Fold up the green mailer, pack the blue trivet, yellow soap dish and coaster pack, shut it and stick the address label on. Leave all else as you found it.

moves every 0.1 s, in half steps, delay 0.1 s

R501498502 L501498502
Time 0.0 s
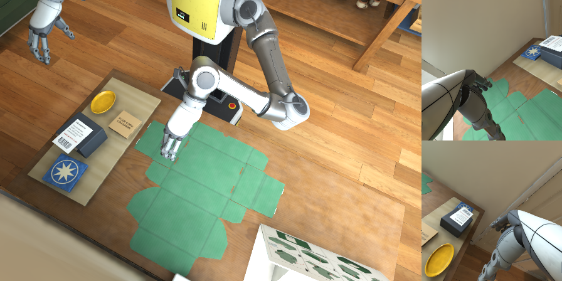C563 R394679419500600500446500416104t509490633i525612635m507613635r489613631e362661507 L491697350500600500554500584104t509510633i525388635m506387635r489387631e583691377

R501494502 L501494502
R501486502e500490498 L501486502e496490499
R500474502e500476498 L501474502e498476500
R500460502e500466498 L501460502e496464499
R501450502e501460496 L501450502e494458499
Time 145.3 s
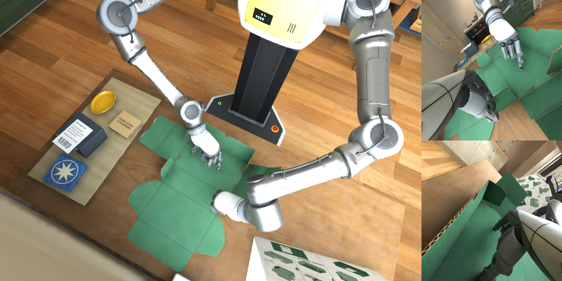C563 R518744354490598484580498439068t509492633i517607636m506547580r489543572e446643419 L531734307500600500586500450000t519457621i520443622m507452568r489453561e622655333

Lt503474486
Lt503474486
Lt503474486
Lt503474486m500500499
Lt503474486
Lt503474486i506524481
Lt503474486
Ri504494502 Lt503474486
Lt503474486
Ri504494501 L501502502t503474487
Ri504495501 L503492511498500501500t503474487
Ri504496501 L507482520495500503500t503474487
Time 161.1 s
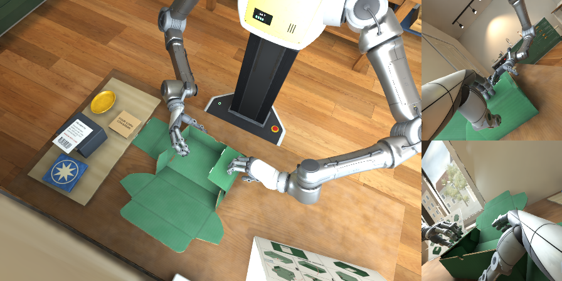C563 R507731367575530441446476419104t508486631i525616632m507617634r489617629e478715503 L545725335448584515573553457046t514480634i525416636m506419635r489418631e663664344

R501498502500502500500 Li500501500
R500498502
R498498501500500500500 L498502501i499502500
R488498499500496500500 L488502499i499503500
R480496499 L478502497
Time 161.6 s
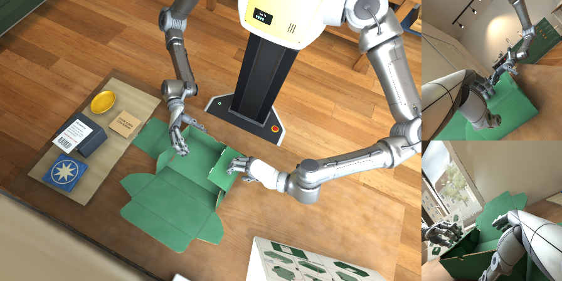C563 R507731367575530441446476419104t508485631i525617633m507617634r489618629e476715503 L544725335448584515573553457046t514480634i525416636m506419635r489418631e661665344

R473496500500494500500 L472502495i500503500
R473494500500494500500 L474502496499500496500
R473492500500494500500 L482504500493500488500
R477494501t500501500 L489506502486498480500r500501500
R485496501498496500500 L495506505485498476500t500495499i500504499m500501500
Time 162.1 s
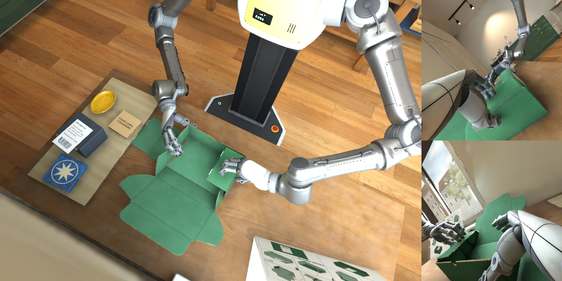C563 R500730367578530445450476417104t508484630i525617633m507617634r489618629e467709501 L538726334455588511577545455045t514480634i525418636m506419635r489418631e655660340

R496498501500498500500 L497508505484500473500t500492499i500505499m500502500r500506500
Rt500501500 L497516505482500471500t500493499
L499520504482500471500t500495500e442416468
L503524503484500473500t500495500e441424473
L504532501486500474500t500496499e439444481
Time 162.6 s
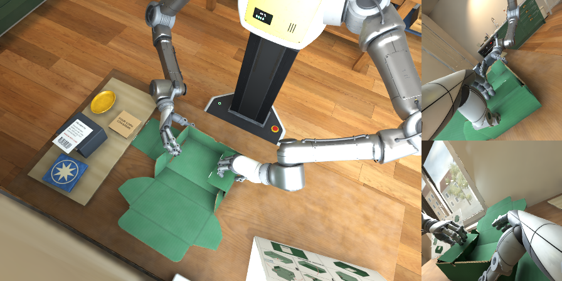C563 R499729367578530445451476416104t508486631i525617633m507617634r489618629e466709501 L538727334475597498584521450041t514476634i525418634m506419635r489424631e645640332

L504538501488500474500t500495499i500506500m500503500r500501500e440452485
L506546499486500474500t500494499i500507501
R499502498500500500500t500499500 L511554497486500472500t500492499i500507501
L514562491488500474500t500490498i500507501m501502500
L522568485494500480500t501488497i500508501m501502500e464506495
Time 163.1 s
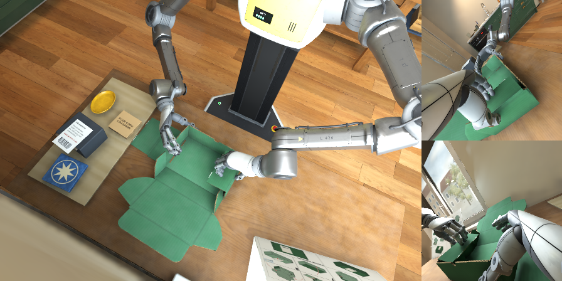C563 R499729367578530445451475416104t508485631i525617633m507617634r489618629e466709500 L537726335487599490586506450041t514478634i524420632m505422634r489425631e635628330

Re500500500 L501502496502500500500t501486498e504504501
R501502494 L499502496t501486497i501509502m501503501e506506499
Lt501485497i501510500
Lt501483496i500509499m500503500r500502500
Rt500501500 Lt501482496i499511498m500503499
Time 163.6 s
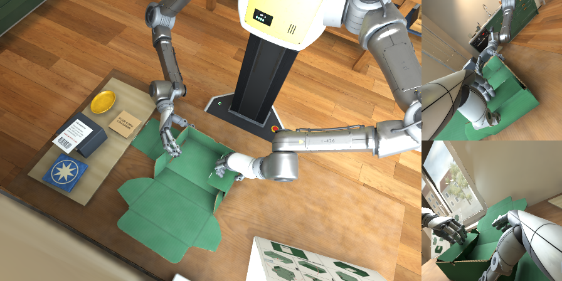C563 R499730366578530445451476416104t508485630i525617633m507617634r489618629e466709500 L537726334485599492586509450036t514476634i524421635m506424634r489426631e637628330

L500504502t502480495i499512498m500503499
L500502500t502479495
L502500500t502477495i500513498m500502500r500501500
R501494502 L500500500t502477494i500514497m500502500
R504460509 Lt502476493i499516497m500503500r500502500
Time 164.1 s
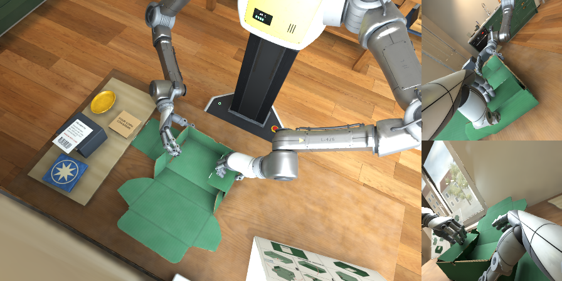C563 R499729367578530445451476416104t508486630i525617633m507617634r489618629e466709501 L537726334486599492586508450033t515474634i525421635m506427634r489428631e637628330

R506424516 Lt502475492i499518496m500504499
R505422514502496507500 Lt502473492
R502440509503490515500t500499500i500501500m500501499r500501499 Lt503472491i499518496
R496462501503484523500 Lt503471491i499518496m500503500r500501500
R492478498504480528500t500498499i500501499r500501499 Lt503470490i499519495r500502500
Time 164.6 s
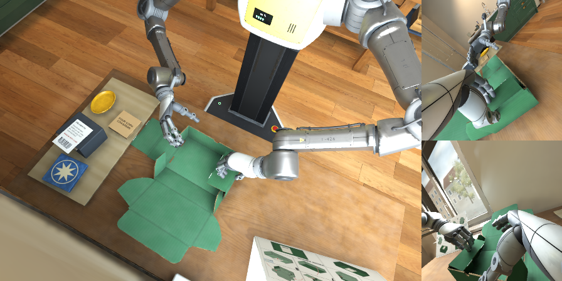C563 R500714369578537449456474414104t508485630i525618632m507617633r489618629e458702502 L538725334486599491586508450029t515473634i525423635m506431633r489429631e637627330

R491482496505480530500m500501499 Lt503469490i498520495m500503500
R491484496507480530500 Lt503468489
R491486496507480530500t500499499i500502499m500502499r500502499 Lt503467488i498520494m500503499
R488486497507480532500t500499499i500502499 L497506503t503468488
R490486498505480532500 Lt503468488
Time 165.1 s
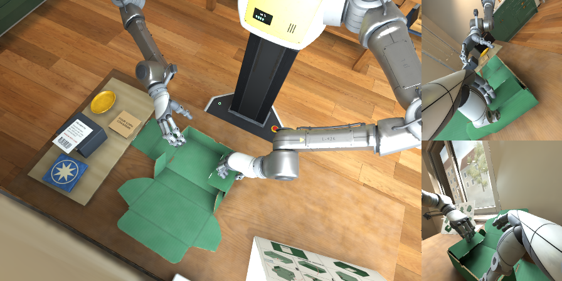C563 R498712368572560465480470407104t508483629i525619631m507619632r489620628e438680492 L538725334486599491586508450025t515472634i524426635m506434633r489431631e637627330

R492486498505480530500t500498499i500502499m500501499r500501499 Lt503468489i499518495
R493484496507480530500i500501499r500501499 Lt503468489
R491484496507480530500i500501499m500502499r500502499 Lt503468488
R493486496507480530500 Lt503468488
R492486498507480530500t500499499i500502499m500502499 Lt503468488
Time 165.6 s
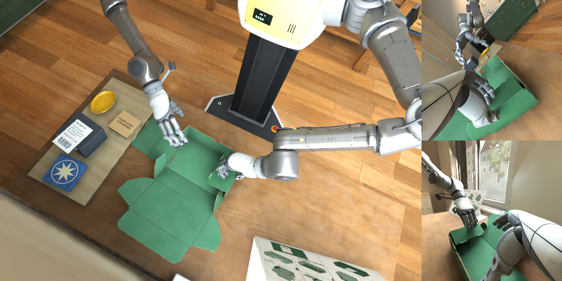C563 R495709368555581482508473404104t508481628i525621630m507621630r489622626e426649474 L538725334486599491586508450024t515471634i525426635m506435632r489431631e637627330

R492486498507480532500 Lt503468488
R495486497507480532500t500498499r500501499 Lt503469488
R495486497507480530500t500499500 Lt503469488
R494486499506482528500 Lt503469488
R496490499504488519500 Lt503469489
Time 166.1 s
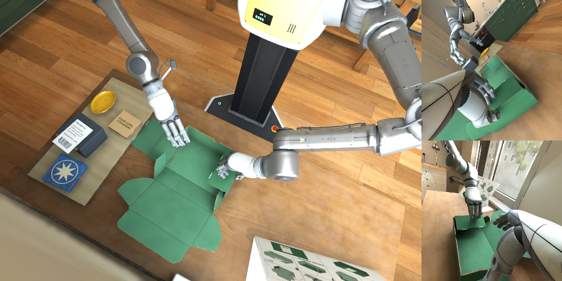C563 R492706367533594494531484406104t508480627i525622629m507623630r488623625e426623459 L538725333486599491586508450024t515471634i525426635m506435632r489431631e637627330

R498496501502494509500 Lt503469489
R500498502 Lt503469489
Lt503469489
Lt503469488
Lt503469488
Lt503469489
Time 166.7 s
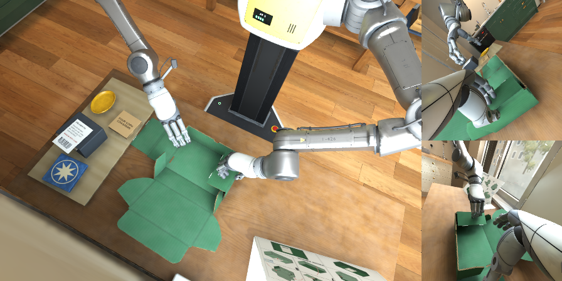C563 R492706367529596496534486407104t508480627i525622629m507623630r488623625e427619457 L538725334486599491586508450024t515471634i525426635m506435632r489431631e637627330

R497500503 Lt503469489
Lt503469489
Lt503469488
Lt503469488
Lt503469489
Lt503469489
Rt500502502i497498502m499487502r500493502 Lt503469489
Rt500505504i494494504m498449491r499460501 Lt503469488
Rt501510505i493491504m499430466r499428476 Lt503469488
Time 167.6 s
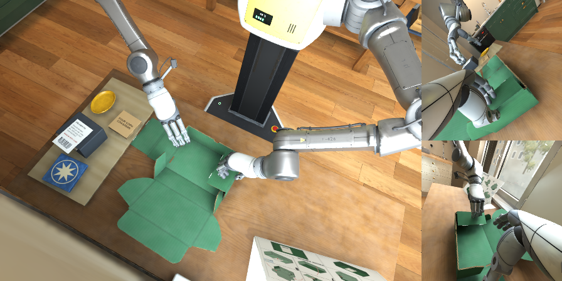C563 R492706367529596496534486407104t508481629i522621631m506604631r488611628e427619457 L538725334486599491586508450024t515471634i525426635m506435632r489431631e637627330

Rt501509504i494491503m501443451r501432450 Lt503469489
Ri497495502r498462451 Lt503469489
R500498502r501491469 Lt503469489
Rm500499494r502499489 Lt503469488
Rr501500495 Lt503469488
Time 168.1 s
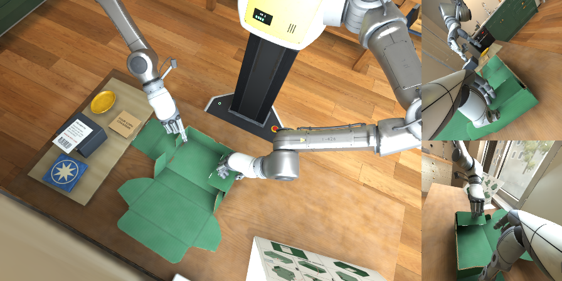C563 R492706367529596496534486407073t509490633i516613634m507547582r489544574e427619457 L538725334486599491586508450024t515471634i525426635m506435632r489431631e637627330

Lt503469489
Lt503469489
Lt503469489
Lt503469488
Lt503469488
Lt503469489
Lt503469489
Lt503469489
Lt503469488
Lt503469488
Lt503469489
Lt503469489
Lt503469489
Lt503469488
Lt503469488
Lt503469489
Lt503469489
Lt503469489
Lt503469488
Lt503469488
Lt503469489
Lt503469489
Lt503469489
Lt503469488
Lt503469488
Lt503469489
Lt503469489
Lt503469489
Lt503469488
Lt503469488
Lt503469489
Lt503469489
Lt503469489
Lt503469488
Lt503469488
Lt503469489
Lt503469489
Lt503469489
Lt503469488
Lt503469488
Lt503469489
Lt503469489
Lt503469489
Lt503469488
Lt503469488
Lt503469489
Lt503469489
Lt503469489
Lt503469488
Lt503469488
Lt503469489
Lt503469489
Lt503469489
Lt503469488
Lt503469488
Lt503469489
Lt503469489
Lt503469489
Lt503469488
Lt503469488
Lt503469489
Lt503469489
Lt503469489
Lt503469488
Lt503469488
Lt503469489
Lt503469489
Lt503469489
Lt503469488
Lt503469488
Lt503469489
Lt503469489
Lt503469489
Lt503469488
Lt503469488
Lt503469489
Lt503469489
Lt503469489
Lt503469488
Lt503469488
Lt503469489
Lt503469489
Lt503469489
Lt503469488
Lt503469488
Lt503469489
Lt503469489
Lt503469489
Lt503469488
Lt503469488
Lt503469489
Lt503469489
Lt503469489
Lt503469488
Lt503469488
Lt503469489
Lt503469489
Lt503469489
Lt503469488
Rt500501500i500497501 Lt503469488
R498502500497498503500t500502501 Lt503469489
R495506495494494507500t501503501i500496501 Lt502475492i499515496m500498501
R494508492491490510500t500504501i500496501 Lt502481494i499511497m500496501
R492508490489490510500t500506501i500494501m500500498r500500498 Lt501486496i499509498m500495501
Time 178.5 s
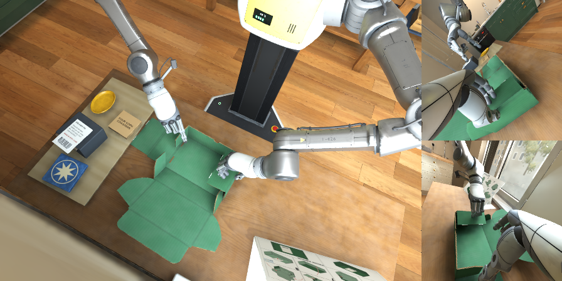C563 R491707366526596494537485408069t509492634i517608635m506547580r489544572e427620456 L538725334486599491586508450024t515471634i525426635m506435633r489431631e637627330

R492508490489490510500t501503500i500498500m501500500r500499500 Lt501488497i500507498m500496501
R492508492489490510500t500501500i500498500r500499500 Lt501490498i500505499m500497501
R494506490489488510500t500502500i500498500m500500499r500500498 Lt501491498m500498501
R494508490489488510500t500501500i499498500m500500501r500501500 Lt501492499i500503500m500498501
R492508490491490510500t501503500i500497500 Lt501493499
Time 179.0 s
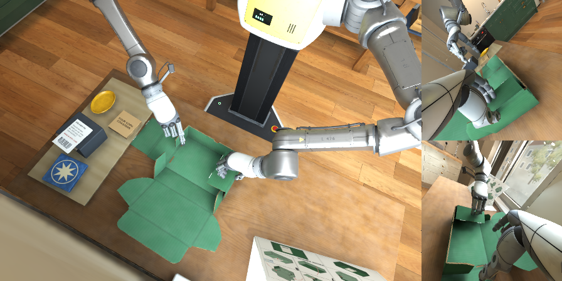C563 R489709363518598487548480415062t510497634i517603636m507547579r489543570e427623456 L537725334486599491586508450029t515473634i524427635m506429634r489431631e637627330

R492508492491490510500i500497499r500500502 Lt501493499i500502500
R492508490489490510500t500503500 Lt501493499m500499500
R494508490489490510500t501503500i500497500 Lt501493499
R494508492489490510500i500495500
R492508492489490510500t501503499 Lt501494499
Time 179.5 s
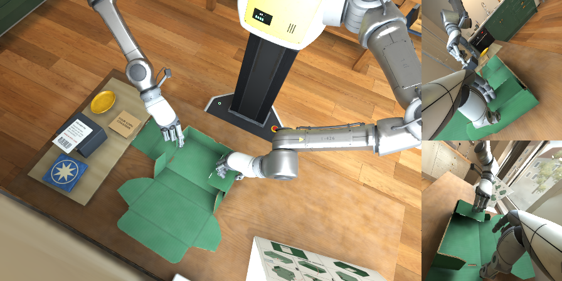C563 R486711360510597480558478421055t511502634i516599635m507547580r489543572e427627455 L537725334486599491586507450030t514474635i524428635m506427635r489431631e636627330

R492508490489490510500i500495498 Li500501500
R494508490489490510500t501503500i500497498
R494508490489490512500t501506498i500496496
R494508490489490512500t501506498
R492508490491490510500t501506496i499496496
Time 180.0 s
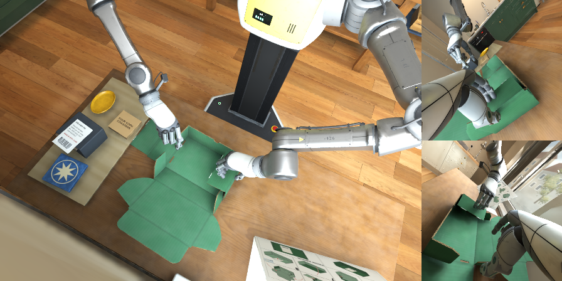C563 R484714357503596471567477430045t512508633i517591632m507547580r489543572e427631455 L537725334486599491586507450030t514474634i524428635m506427635r489431631e636627330

R492510492491490510500t501505496i500498499
R494510492489490510500t500504500i500496500m500500498r500500499
R492508490489490510500t500500499i500499498m499500500r500500499
R492508490489488510500t501502496i500497495r501500500
R494508490489488510500t501503495i500498495m500500501r500500501
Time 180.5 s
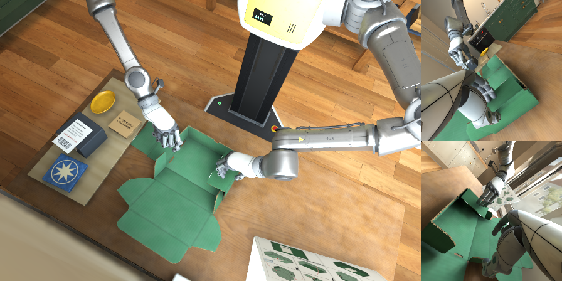C563 R482716354497593463575477438037t513513630i516586629m507547580r489543571e427635455 L537725334486599491586507450030t514474634i524428635m506427635r489431631e636627330

R492508490489490510500t501503495i500496496
R492508492491490510500t501503496i500495498
R492510492491490510500
R492512490489492510500t501503498i501496499
R491524487492494506500t501505500i501495500
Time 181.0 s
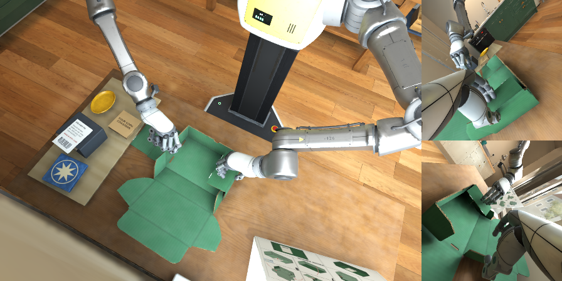C563 R480718351494589455583479447030t514518623i516581624m507547580r489543572e427639455 L537725334486599491586507450030t514474634i524428635m506427635r489431631e636627330

R491540486495496503500t501508500
R490554483498498501500t501509500i500495500
R490558481t500498499i500498499r500500499
R510540478500500500500t500500499i501495499m500500497r500500497
R540510472502500500500t500502500i500498500m499500500r500500499
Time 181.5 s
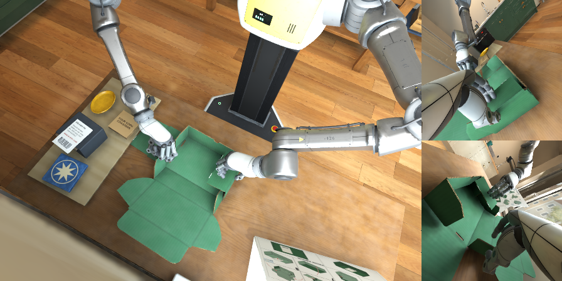C563 R477729346492587451585480451018t516526622i517574623m507547580r489543572e430650453 L537725334486599491586507450030t514474634i524428635m506427635r489431631e636627330

R555492468507500498500t500502500i500499500
R549494467509500496500t500503500i500499500m500500499r500500499
R538506464514500491500t500503500i500497500m501500497r500501497
R528516459521500489500r500500497
R524524460524500487500t500503500m500500497r500501497
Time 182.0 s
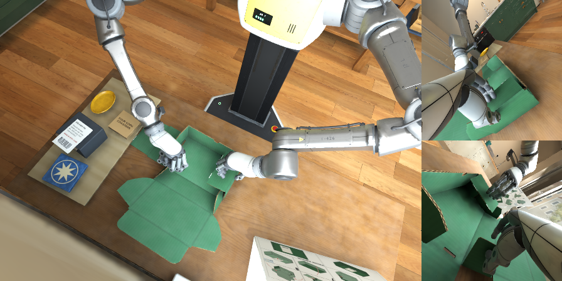C563 R488732337497591460584480450015t516527622i518571623m507547577r489544568e437648434 L537725334486599491586507450030t514474634i524428635m506427635r489431631e636627330

R519530463524500487500t500501500i500502500m500500502r500499504
R514536468524500485500m500500504e547508431
R510540474524500485500m500500503e550518438
R506532483519502490500m500500502
R504516493t500500501
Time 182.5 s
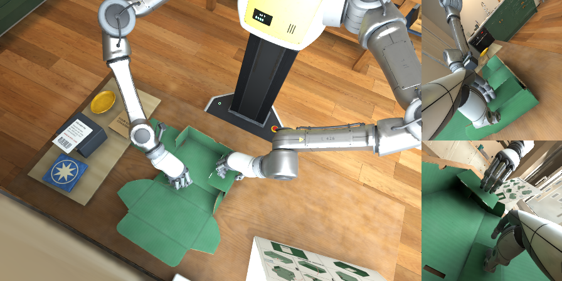C563 R493741329509597479582481446014t516529622i518572623m507547579r489543571e446648420 L537725334486599491586507450030t514474634i524427635m506427635r489431631e636627330

hold
hold
hold
hold
hold
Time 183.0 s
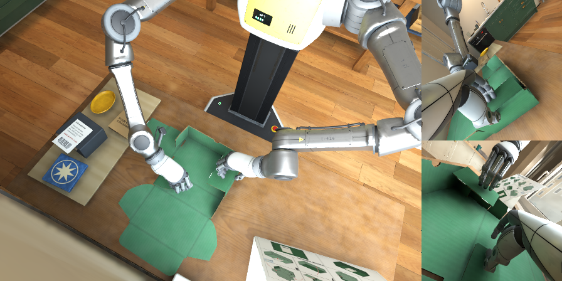C563 R493743328510598483581482445014t516529622i518572623m507547580r489543572e448648417 L537725334486599491586507450030t514474634i524427635m506427635r489431631e636627330

hold
R497488512493500502500
R490470524483500510500
R481456535476500515500
R478452542474500514500
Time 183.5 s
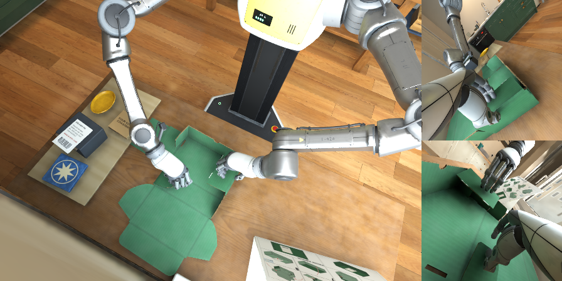C563 R491737332503596473582482446014t516529622i518572623m507547580r489543572e442646426 L537725334486599491586508450030t515474634i524427635m506427635r489431631e637627330

R472458549474498514500
R462466555474498514500
R466476545479500509500
R482490522491500504500
R497498505
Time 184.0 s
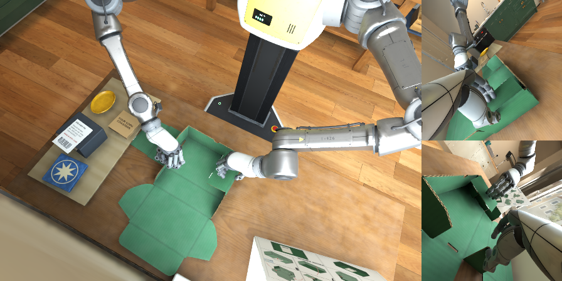C563 R483729342494589455584481450014t516529623i518572623m507547580r489543572e432648445 L537725334486599491586507450030t514474634i524428635m506427635r489431631e637627330

hold
hold
hold
R500496502
R502484507t499497499i499503500
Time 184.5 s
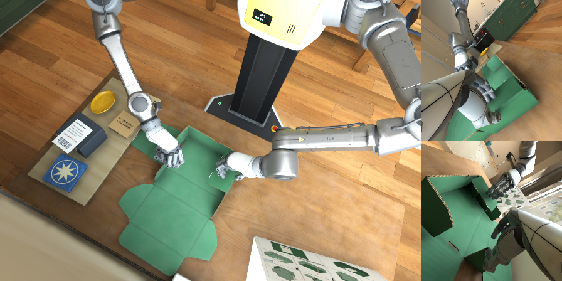C563 R483729342494589456585481450014t516529623i518572623m507547580r489543572e432648445 L537725334486599491586507450030t514474634i524428635m506427635r489431631e636627330

R506472510t500499499i500502500
R507466512t499496500i499505500
R507466512t500498500i500502500
R505466512t499495500i499504500
R510468511t500498500i500501500
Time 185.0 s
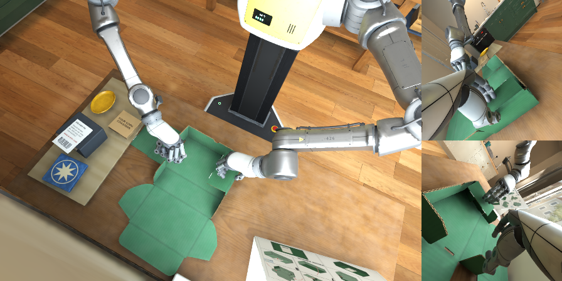C563 R485722344494589455585481450020t516525622i517576623m507547580r489543572e431642446 L537725334486599491586507450030t514474634i524428635m506427635r489431631e636627330

R514472512504500499500t499496500i499504500
R516478510506502499500t500499500i500502500
R522484510508502500500t499495500i499505500
R527490508512502501500t500498500i500501500
R529492509514502501500t499496502i500504502
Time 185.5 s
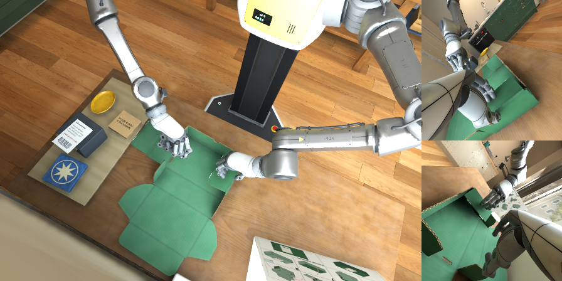C563 R490716347494592461584484448028t515520622i516582623m507547580r489543572e431631442 L537725334486599491586507450030t514474634i524428635m506427635r489431631e636627330

R531494509514502501500t500499500i500501500
R531494509514504501500t499496503i500504503
R531496507515504499500i500502501
R531496507515504499500t499495505i500505505
R531496509514504501500i500501501
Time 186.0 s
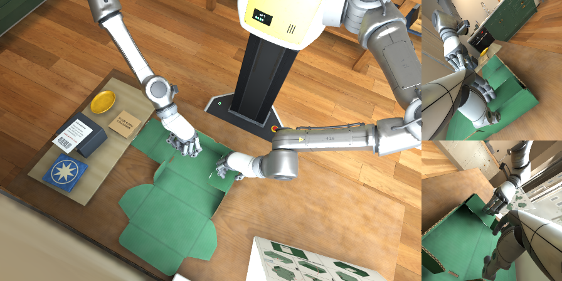C563 R498716350493596474582491444035t514515626i516586627m507547580r489543572e436620433 L537725334486599491586507450030t514474634i524428635m506427635r489431631e636627330

R531494509512502501500t499497503i500504504
R529498507512502501500t500499501i500500501
R525514506512502501500t499497503i500504504
R519536507510502500500t499495505i500506506
R511568505t498493504i500509505
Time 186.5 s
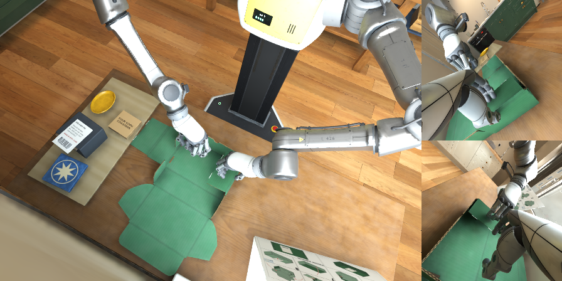C563 R504718351491598483581497441041t513512630i516591631m507547580r489543572e441614425 L537725334486599491586507450030t514474634i524427635m506427635r489431631e636627330

R503592503t498490503i500510503
R501600504t498491501i500508500
R499594504t499493500
R500578502 L500506502501500504500
R501558502 L501506502504500509500
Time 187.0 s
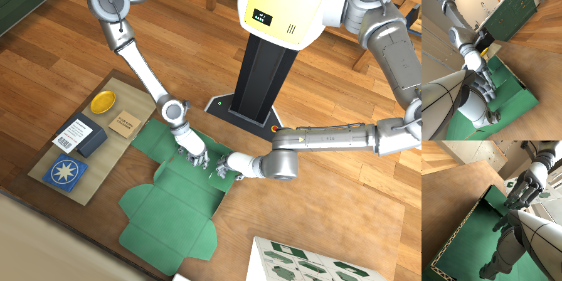C563 R505743352492599485581498441060t510499634i516604635m507547580r489543572e442639423 L537725334485599491586509450030t515474634i524427635m506427635r489431631e637627330

R501530502 L502504500506500510500
R497526503 L502506500508500510500
Rt500503501 L500504500508502510500
Ri501500501 L500504500507502512500
Rt501504501 L500504500507500512500
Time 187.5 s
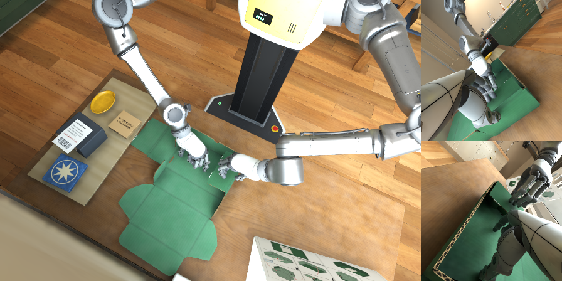C563 R506743352491598484581498442063t510496633i515603635m507547580r489543572e443640422 L538725334476597497584520450030t515473634i524427635m506427635r489431631e645637332

Ri502500501 L500504500508500510500
Rt501505501 L500502500508500510500
Rt500506501i501498500m500500499r500500499 L500502498507500512500
Rt500506501i501497500m500500497r500500497 L500502498507500512500t500496499i500501500m500499500r500498500
Rt500506501 L500502500508500510500t500499499i500499500m500498500r500495500
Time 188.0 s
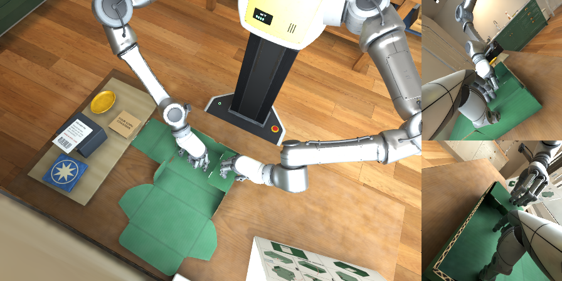C563 R506743352491598484581498441062t510496633i515603635m507547579r489543571e443640422 L539725333466594503582531452029t515472634i524427635m506427635r489431631e651647335

Rt500507501i501496501m500500497r500500497 L500502500508500510500t499504500i500495500m500495500r500491500
Rm500500497r500501498 L500502500507500512500t500502500i501497500m500498500r500494500
Rt500506501i501497501r500501498 L500502498507500512500t499505501i501494501m500495501r500494500
Rm500500499r500501499 L501500496507500512500t500502500m500498500r500498500e509530513
Rt500507501i501496501 L503498497506500510500t499505500i500493500m500495500r500495500
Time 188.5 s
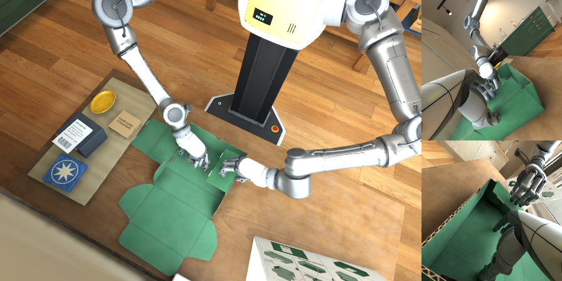C563 R506743352491598484581498442062t510496633i515603635m507547575r489544567e443640422 L539725333457590509579542454040t514477634i525421636m507422635r489421631e655656338

L503496497506500510500t500501500i500498500m500499500r500499500
Rm500501499r500500499 L503496497504500507500t499503500i500495499m500497500r500496500
L505494497504500507500i500498500r500498500
L507488496t499505500i499494500m500495500r500495500
L512484493500500500500t500502500i499498500m500498500r500499500
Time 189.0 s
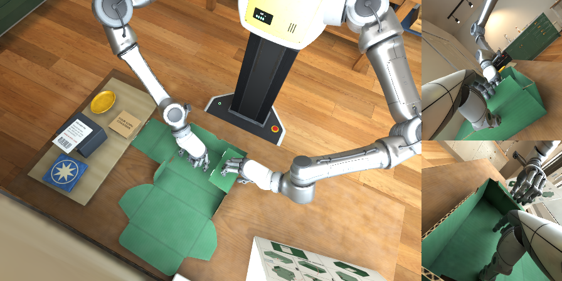C563 R506743352491598484581498442063t510496633i515603636m507548574r489544566e443640422 L540724333451587512576549456048t513481634i525415635m507418635r489417631e658660341

L517480488497500495500t499504500i499495500m500496500r500496500
L524480485498500493500t500502500i500498500m500498500r500498500
L534482479t499505500i500494500m500495500r500495500
L546486472t500502500i501498500m500498500r500498500
L553492468t499504500i501495500m500496500r500496500e530492511
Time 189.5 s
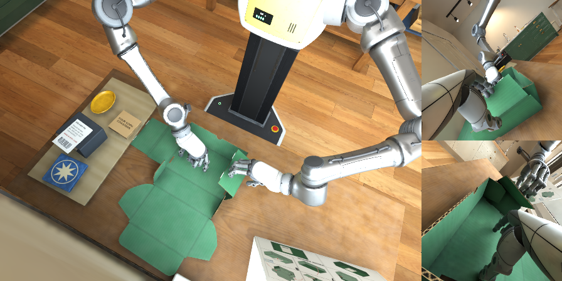C563 R506743352491598484581498442063t510496633i515603636m507548574r489544566e443640422 L547719329454588511577546455058t513486634i524409635m507413635r489412631e662655341

L555496466t500502500i501499500m500498500r500498500e528494511
L555502468502500500500t499505500i500498500m500495500r500495500e524502512
L553502469501500502500e523506514
L539486474r500497500e519494509
L525468483e512480501
